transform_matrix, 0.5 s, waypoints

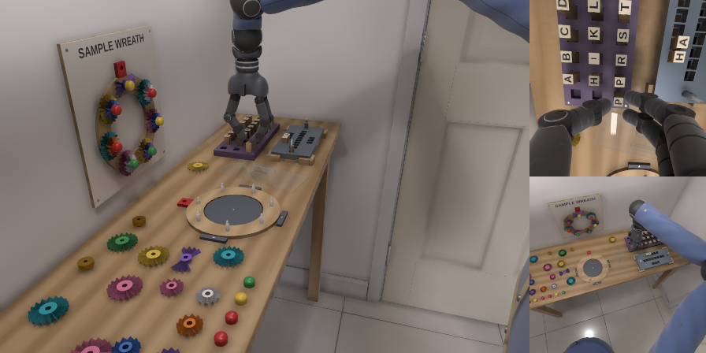R 869 -332 69, 0 0 -100, -95 -30 0, 16, tips 0 -20 176, 15 19 178, -15 19 178. Base. Camera 218 540 478, 51 -74 -45, -83 -56 0
matrix: 0.298 -0.955 -0.001 0.869 -0.955 -0.298 -0.001 -0.332 0.000 0.002 -1.000 0.069; gripper: 0.016; thumb: 0.000 -0.020 0.176; index: 0.015 0.019 0.178; middle: -0.015 0.019 0.178
base: 0.000 0.000 0.000

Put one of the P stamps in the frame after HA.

matrix: 0.298 -0.954 -0.001 0.870 -0.954 -0.298 -0.001 -0.332 0.000 0.001 -1.000 0.053; gripper: 0.009; thumb: 0.000 -0.016 0.176; index: 0.015 0.015 0.178; middle: -0.015 0.013 0.177
